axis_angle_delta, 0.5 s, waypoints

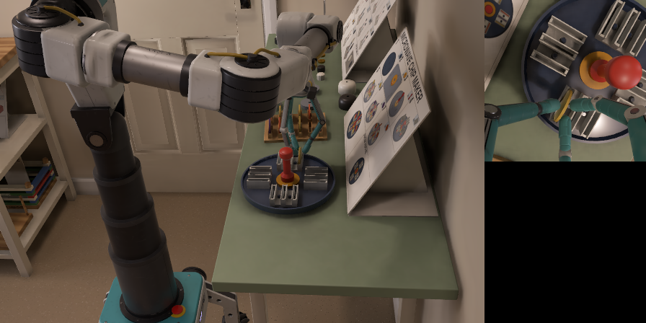R 466 14 922, -1 -14 -99, -100 9 0, 14, tips 0 -14 200, 11 6 200, -11 6 199. Base. Camera 498 -1119 1680, -12 81 -57, 99 9 -9

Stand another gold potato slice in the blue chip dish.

position: -0.1 7.2 2.7; rotation: 0.83 0.02 0.55 4.4; gripper: 1.5; thumb: 0.0 0.1 0.0; index: 0.1 0.1 0.0; middle: -0.1 0.1 0.0
